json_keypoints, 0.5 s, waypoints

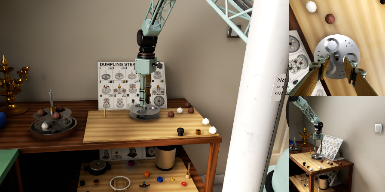R 937 186 101, 0 0 -100, -86 50 0, 46. Camera -272 401 546, 93 -16 -32, -16 -99 3
{"arm": {"points": [936.5, 186.5, 220.6, 965.2, 169.5, 100.6, 908.0, 202.9, 100.6]}}

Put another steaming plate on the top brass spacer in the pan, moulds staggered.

{"arm": {"points": [936.2, 186.1, 200.7, 965.0, 169.2, 80.8, 907.9, 202.8, 80.6]}}
